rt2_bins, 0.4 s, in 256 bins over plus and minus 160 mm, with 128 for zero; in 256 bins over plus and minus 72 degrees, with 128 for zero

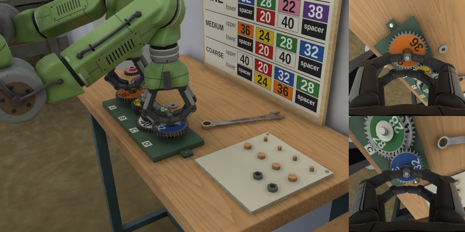R 409 -202 62, 0 0 -100, 91 -42 0, 12, tips 18 -14 131, 18 14 131, -18 6 127, -18 -7 128. L 406 26 63, 1 0 -100, 82 -57 0, 13, tips 18 15 131, 18 -14 131, -18 -6 128, -18 6 128. Base. Camera 92 -864 466, 39 79 -47, 88 -47 -7

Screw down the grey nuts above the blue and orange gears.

0 126 130 129 128 128 107 255 128 128 128 128 128 128 128 128 128 128 128 128 128 128 128 128 128 128 255 128 128 127 128 128 128 128 128 127 128 128 127 128 128 128
